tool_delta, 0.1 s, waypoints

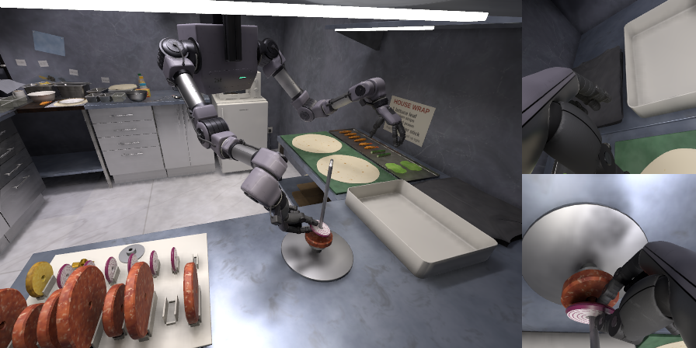R 153 482 541, 95 29 8, -30 90 32, 1, tips 14 35 125, 21 56 125, 5 45 62, -12 43 56, -28 40 51. L 525 383 970, 0 100 0, -63 0 78, 96, tips 15 12 123, 26 -105 124, 5 -106 125, -16 -106 122, -40 -102 103. Base. Camera 590, 0 50 87, 100 -1 0

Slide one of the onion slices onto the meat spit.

R499499500501500500505t500497500i500503500m500500501r500499500l500500500 B500500500
